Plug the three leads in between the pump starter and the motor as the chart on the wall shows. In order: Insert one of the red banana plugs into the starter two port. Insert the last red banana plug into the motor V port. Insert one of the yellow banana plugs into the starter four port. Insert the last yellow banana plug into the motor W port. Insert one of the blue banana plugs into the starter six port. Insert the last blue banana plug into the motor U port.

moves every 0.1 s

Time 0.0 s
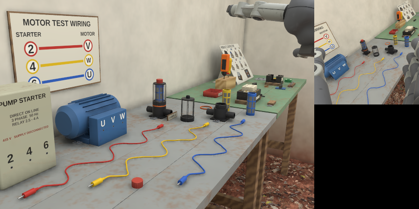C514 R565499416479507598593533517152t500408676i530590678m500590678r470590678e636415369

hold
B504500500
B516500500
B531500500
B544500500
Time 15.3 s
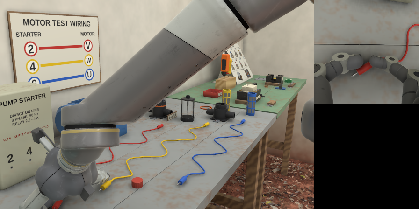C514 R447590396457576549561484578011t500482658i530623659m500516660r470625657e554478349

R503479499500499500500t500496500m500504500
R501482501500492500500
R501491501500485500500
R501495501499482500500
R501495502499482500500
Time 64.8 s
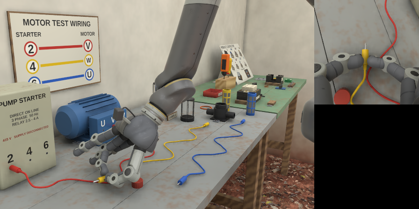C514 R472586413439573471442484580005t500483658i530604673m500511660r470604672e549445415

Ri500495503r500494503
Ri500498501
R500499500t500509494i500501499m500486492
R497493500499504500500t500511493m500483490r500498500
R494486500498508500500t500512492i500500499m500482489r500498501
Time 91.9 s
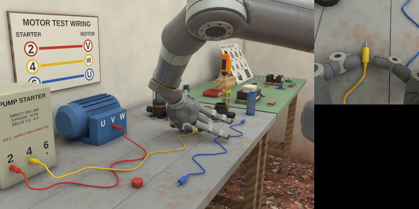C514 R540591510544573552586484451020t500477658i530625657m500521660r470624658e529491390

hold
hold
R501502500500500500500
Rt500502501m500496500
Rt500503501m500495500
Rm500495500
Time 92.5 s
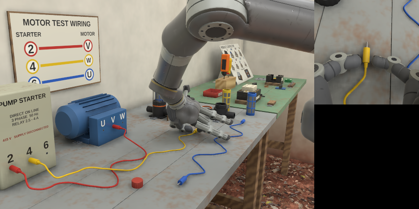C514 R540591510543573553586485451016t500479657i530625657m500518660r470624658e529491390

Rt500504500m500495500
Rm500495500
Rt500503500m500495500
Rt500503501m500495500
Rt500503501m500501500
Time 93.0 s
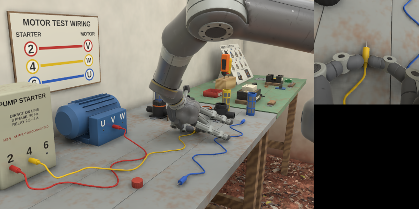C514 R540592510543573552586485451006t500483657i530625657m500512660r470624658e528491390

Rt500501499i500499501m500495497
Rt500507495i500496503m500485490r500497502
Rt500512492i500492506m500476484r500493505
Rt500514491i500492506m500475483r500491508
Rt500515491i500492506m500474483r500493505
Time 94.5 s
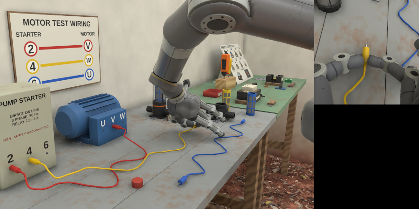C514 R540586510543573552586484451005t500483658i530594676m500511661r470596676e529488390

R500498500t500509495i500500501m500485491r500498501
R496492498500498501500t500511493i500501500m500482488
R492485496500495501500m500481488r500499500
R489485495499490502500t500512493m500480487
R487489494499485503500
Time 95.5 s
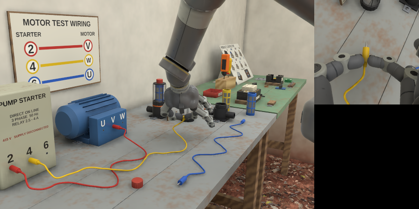C514 R528577506513577563599490491005t500483658i530595677m500511661r470594676e539466386

R484496493498482504500t500525482m500463468
R484497494498482504500
R484497494499483503500
R484498493499483503500
R483498493498483504500
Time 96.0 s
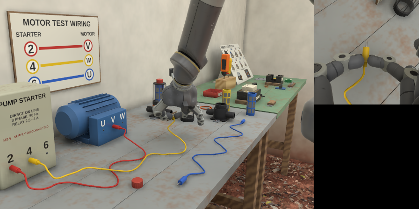C514 R518576502488578561597496524005t500484659i530595677m500511661r470594676e548448398

R484498495498482504500
R484498495498482504500
R484499494498483503500e518482541
R483499494498482503500e517486539
R483500494498482504500
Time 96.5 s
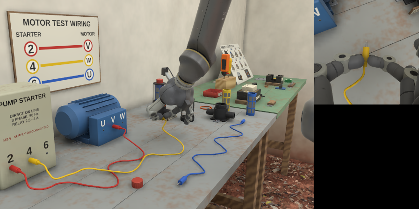C514 R508575499464578551583502555004t500484659i530595677m500511662r470594676e558437418

R483500495498483504500
R484500495498483504500
R484501494498482503500
R483502495498482503500
R482503495498484503500
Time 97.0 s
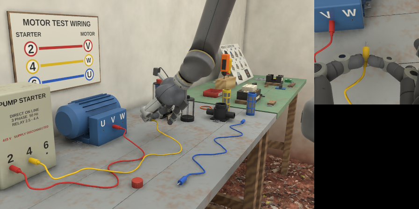C514 R498575495445576535560508579004t500484659i530595677m500511662r470594676e566435438

R481507496498490502500
R479510497
R483512498t500523483i500499500m500464469r500499501
R490511502t500520485i500496501m500468474r500496502
R497506503t500517488i500495502m500472479r500493503
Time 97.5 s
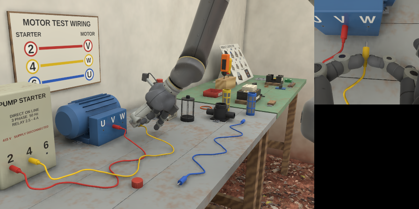C514 R488580494441575528553510584004t500484659i530593677m500511661r470594677e562440444

R500502501t500514491i500494502m500476484
Rt500512492i500498501m500480486r500498501
Ri500502499r500502499
R500500501i500504498r500504498
R497500503
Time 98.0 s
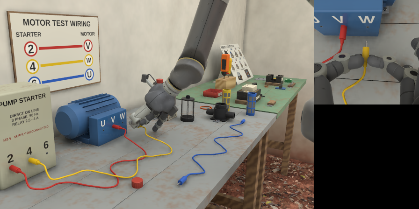C514 R488580495441575528553510584005t500483658i530591678m500511662r470590678e562440444

R493500504i500503499r500504499
R492500505500500501500
R492500505e496504501
R492500505
R492500505
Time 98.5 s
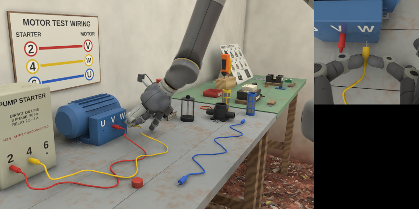C514 R484580497440575528553511584005t500483658i530594677m500511662r470594677e561442446

R495501504
R496500503
R496499503
R496499503
R497500502
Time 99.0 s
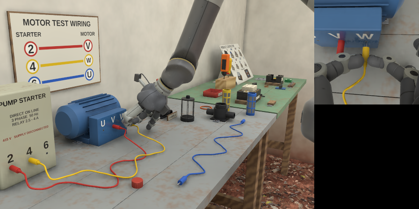C514 R481581499440575528553511584005t500483658i530594677m500511662r470594677e560444447

R498500501
R498500501t500514491i500501500m500476483r500500499
R497500502t500517489m500473480
R496500502t500519487m500469476
R496499502t500521485m500467473
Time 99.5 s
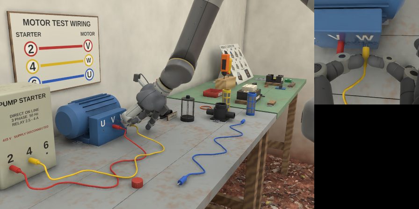C514 R481581500440575528553511584005t500484658i530595677m500511662r470594676e560444447

R495499503t500523483m500464469
Rt500524482m500463467
R497500502
hold
hold
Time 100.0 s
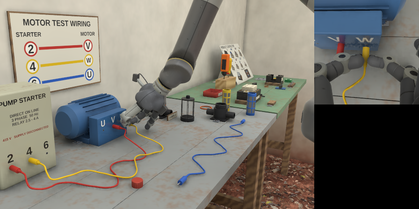C514 R480581500440575528553511584005t500484658i530595677m500511662r470594676e560444448

Rt500519487m500469477
R498500501t500507496m500488493
R499500501t500499500m500501500
Rt500498500m500502500
R500500500t500496500m500504500
R502501499501499500500t500495500m500505500
R506502496504498498500i500514492m500507500r500514493
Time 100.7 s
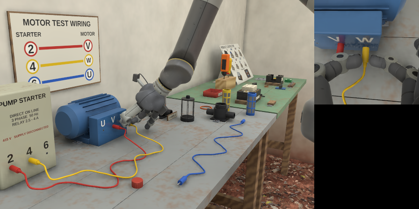C514 R481581500440575529552509585012t500480658i530595676m500515661r470594676e560444448

R509504494506497496500t500506500i500530480m500493499r500530481
R505505495507497496500m500493499r500528482
R501507499507497496500m500493499
Rt500505499m500495499
R499502500t500509494i500498501m500485490r500499501
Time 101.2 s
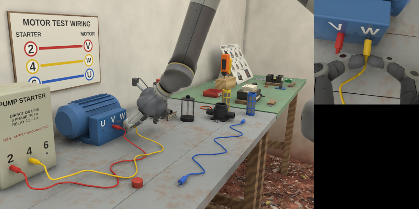C514 R482583498443575533548498588003t500485659i530624657m500511662r470624657e554445439

R499501501t500516488i500493506m500472479r500493506
R499501501501500500500t500521485i500493506m500466473
Rt500517488i500492506m500471478r500492506
Rt500514491i500492506m500476483r500492506
Rt500511494i500492506m500481488r500492506
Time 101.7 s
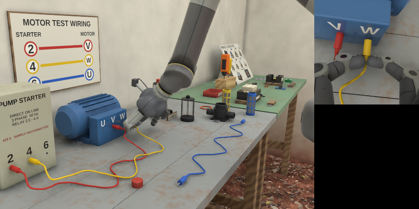C514 R482584499443575534548497587000t500486657i530613666m500509660r470614666e554446439

Ri500492505r500492505
R499498501t500513492i500492505m500477485r500492505
R497498502t500516490i500492505m500474481r500492505
R494497503t500518488i500492505m500471478r500492505
R492496505t500520486i500492504m500468474
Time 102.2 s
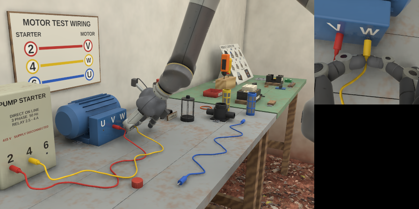C514 R482584499444576534548497587000t500487657i530602673m500509660r470602674e554446439

R490496505t500522485i500495502m500465471
R488496506t500523484i500497501m500464470r500499500
R487496507t500522485i500496501
R488495507r500499500
R486494508m500465472r500497501
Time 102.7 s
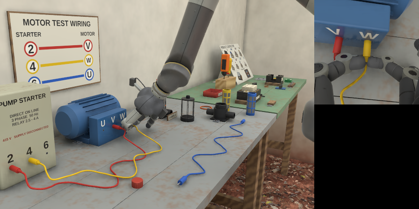C514 R481584500444576534549497587000t500487656i530594676m500508658r470599675e554447440

R484494509
R483494509r500497501
R482493510
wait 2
R483494509
R485496507
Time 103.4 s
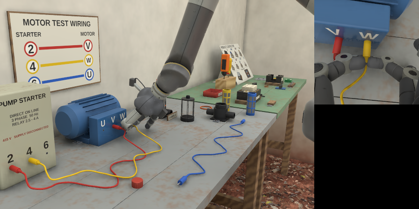C514 R480584500444575534549497587000t500487655i530594676m500508658r470595676e553447440

R488497506500499501500
R490498504
R493498503
R495498502
R497499500
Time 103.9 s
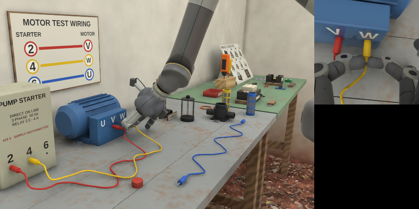C514 R481584500443575534549498587000t500487656i530594676m500508658r470595676e554447440

R500499499
R502500498
R504501497
R504501497
hold
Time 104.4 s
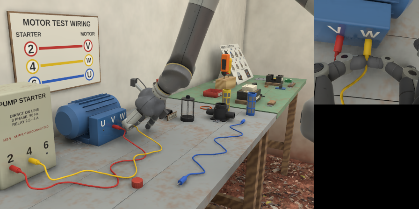C514 R481584499443575534549498587000t500488656i530594676m500508659r470595676e554446440

hold
R503500499i500501500
R502500500t500514490i500509496m500475481r500507497
R503500501t500501498i500520490m500495495r500517491
R504499501t500491502i500523486m500510501r500525484
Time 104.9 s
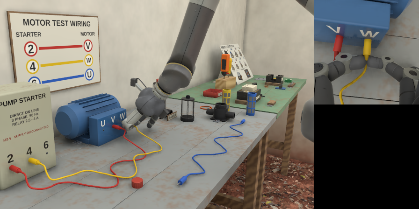C514 R481584499443575533548498587000t500486656i530608670m500509659r470606671e554446440

R504499501t500489502i500522484m500513501r500522485
R505497500t500490502i500511491m500513501r500514489
R505487498t500491501i500508493m500507501r500507494
R507476495500499500500m500501500
R511470490501495500500t500498500
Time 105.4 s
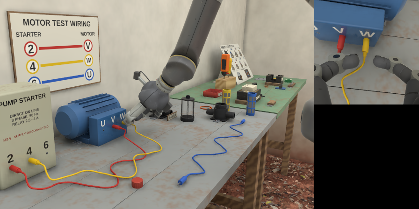C514 R484576498442575533547497588023t500475658i530624657m500521660r470624657e559441440

R513469485501490500500t500502500
R516476480501486500500e533478507
R517484475501482501500e530483508
R518491471501481501500
R519496469501481500500t500501500
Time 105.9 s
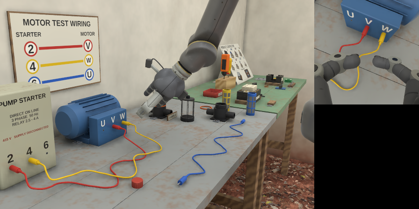C514 R493566484435574517519494598020t500477658i530625657m500520660r470625657e575430441

R519498469501481500500
R519499469500481501500
R519500469500481501500
R518500469501481500500
R518500469501481500500e506496499
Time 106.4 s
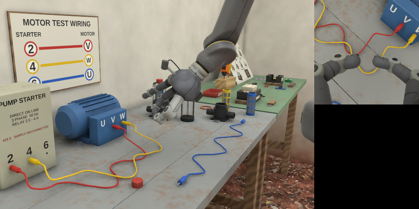C514 R503565467432573496484491598020t500477658i530625657m500520660r470625657e583426443

R518500469501481500500
R519502470501481500500
R519502470501481501500
R518503470500481501500
R517504470501481500500
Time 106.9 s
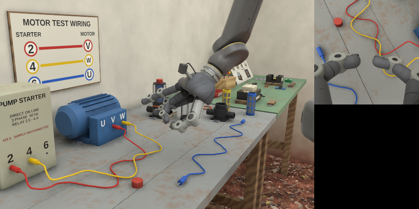C514 R513566449436573474451488586020t500477658i530625657m500520660r470625657e585425442

R517506470501481500500
R517506470501481500500
R517509470501482500500
R517512471501482500500
R515515473501482500500
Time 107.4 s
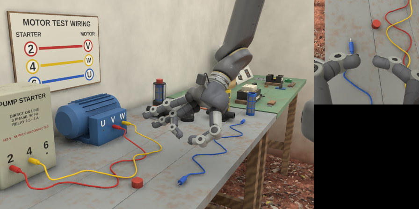C514 R522571432449573455424485563020t500477658i530625657m500520660r470625657e583427443

R513516477501484501500
R511515481501489500500
R508512486500494500500
R504507493
hold
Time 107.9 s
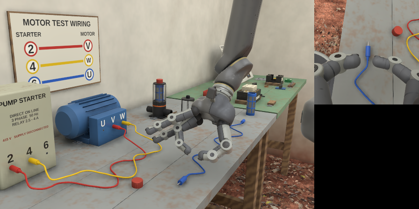C514 R526578424455573449416484552020t500477658i530625657m500520660r470625657e577431446

hold
hold
R495507498
R490515495
R487520494e478517505
R488522494500499500500
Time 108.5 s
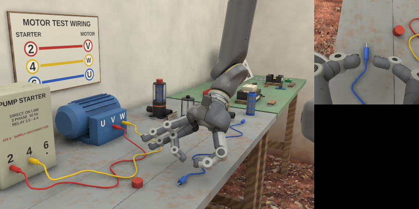C514 R523583423455573449416485552020t500477658i530625657m500520660r470625657e571436448

R492520496
R496517498
R498512498
R499508498
R500504499
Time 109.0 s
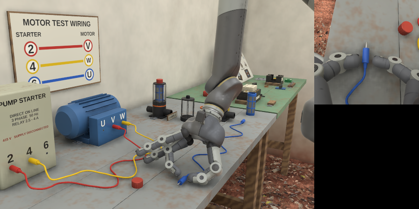C514 R520592421456573448415485551020t500478657i530625657m500520660r470625657e564443452

hold
hold
Rt500503501m500496500
Rm500495500
Rt500504501
Rt500503501m500495500
